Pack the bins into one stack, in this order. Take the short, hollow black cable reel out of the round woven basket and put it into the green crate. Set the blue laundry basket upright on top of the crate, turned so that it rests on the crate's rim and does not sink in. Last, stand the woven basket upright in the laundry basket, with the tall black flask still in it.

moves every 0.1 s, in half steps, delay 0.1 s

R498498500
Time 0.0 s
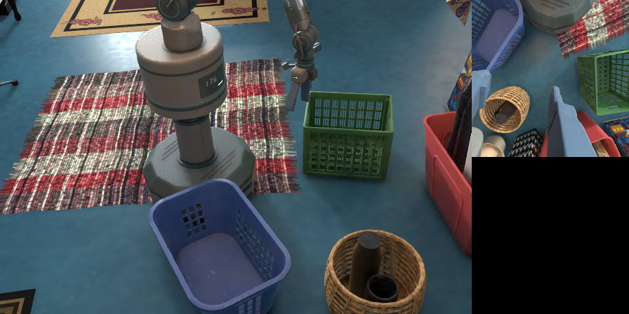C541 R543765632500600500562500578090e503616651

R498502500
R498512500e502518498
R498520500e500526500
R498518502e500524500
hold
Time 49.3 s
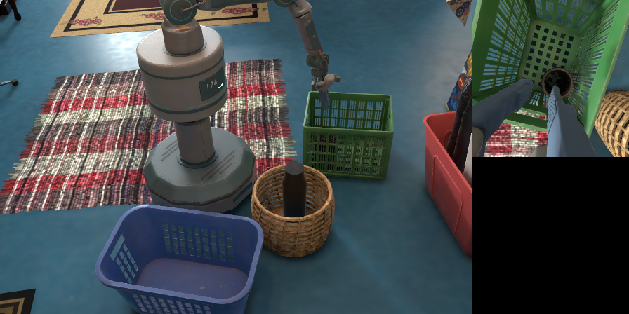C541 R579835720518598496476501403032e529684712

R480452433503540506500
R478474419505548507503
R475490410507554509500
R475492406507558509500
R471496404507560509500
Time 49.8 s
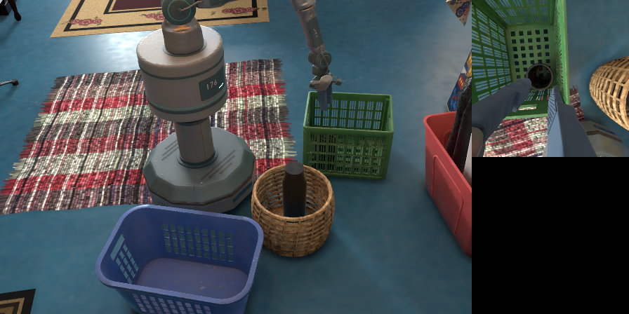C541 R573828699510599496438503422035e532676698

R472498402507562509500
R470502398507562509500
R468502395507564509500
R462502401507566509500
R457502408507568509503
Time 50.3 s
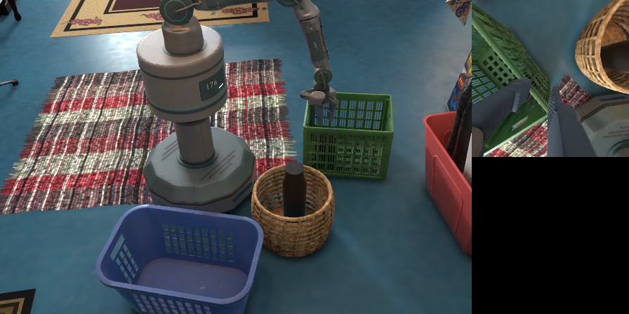C541 R565829673501600501405501468035e532675676

R452500414505568509500
R448500417507568509500
R447498421507568509500
R447500423507568509500
R446498429507568507500
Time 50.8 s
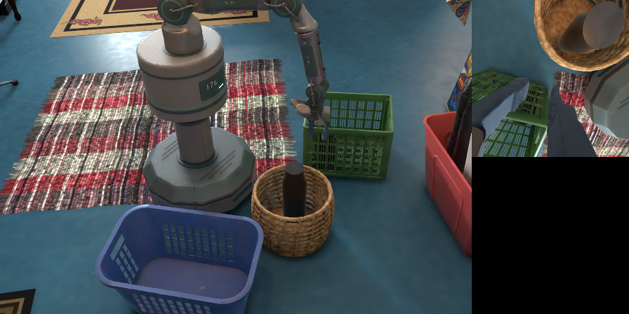C541 R553830652496600509404493528038e528675655

R446498431507568507503
R445496435507568509500
R445496437509568509500
R445496441509568507500
R444496443507568507500
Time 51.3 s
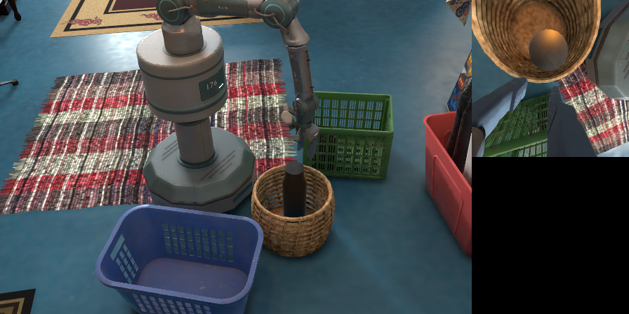C541 R539830635498598519438484577041e519674635

R446496445507568507500
R450496450507562507500
R465496470505540505500
hold
hold
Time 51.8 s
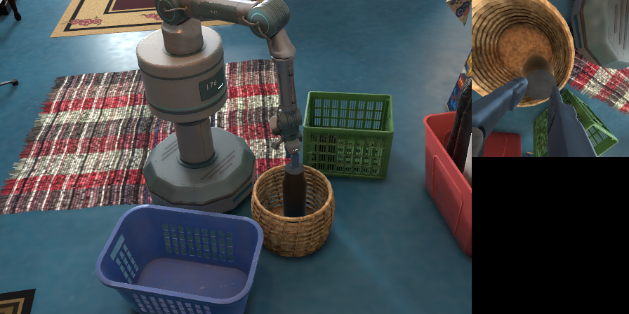C541 R529829626503597524476477594041e511674623

hold
R498498500500500500500
hold
R487498490502514502503
R469496472505540505500
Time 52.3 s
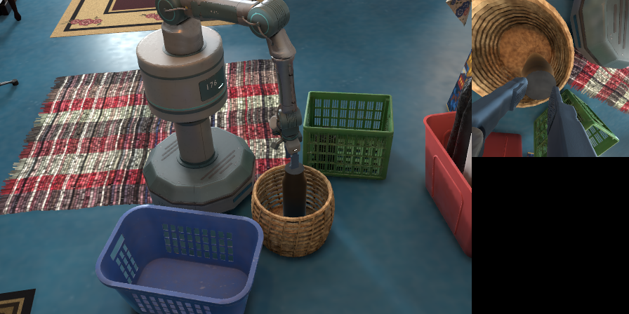C541 R528829625503597524479477595041e511674622

R451494456509560505504
R445494451509568505500
R443494453509570505500
R445494453509570507500
R443494455511568505500
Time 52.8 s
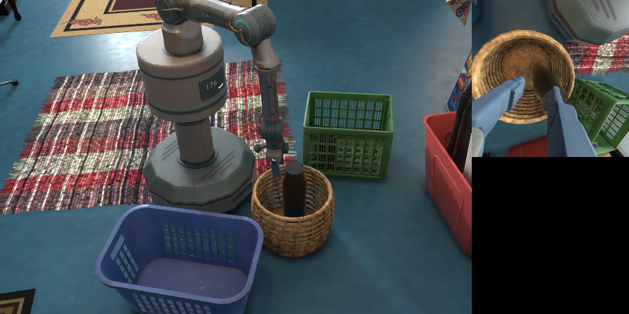C541 R515829613514595528536469588045e496673607

R445494457511568505503
R443494457511568505500
R443494457509568505500
R441494459509568505500
R439494458511568505500
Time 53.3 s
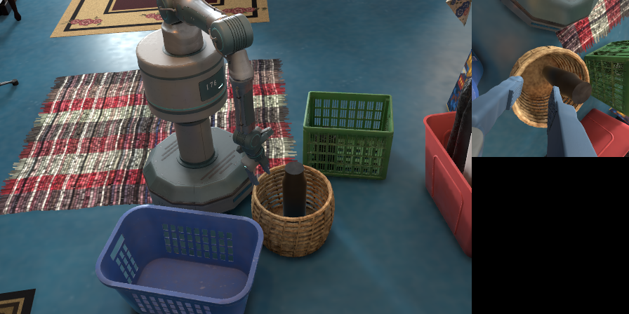C541 R500828601526593525580464548048e478673595

R436494460512566503500
R436494460512566503503
R434494462512568503500
R432494462512568503500
R428494463510568503500
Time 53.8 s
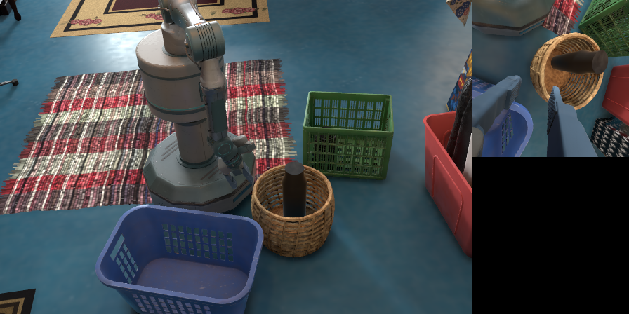C541 R483827591537591517593464490051e458673587

R426494465510568503500
R423496469510568503500
R421496468512568501500
R417496474512568501503
R414496479510568501500
